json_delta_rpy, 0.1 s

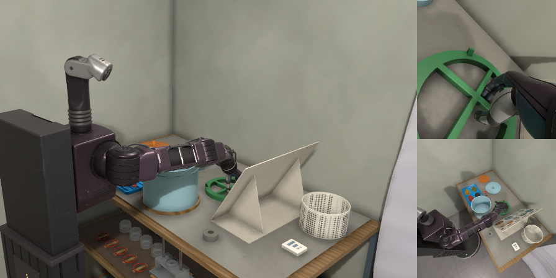R 688 -125 23, -9 1 -100, 99 -13 -9, 28, tips 13 18 105, 19 59 105, 5 60 105, -8 34 56, -18 33 50. Base. Camera -664 -1007 835, 75 56 -34, 61 -79 4

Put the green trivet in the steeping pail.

{}
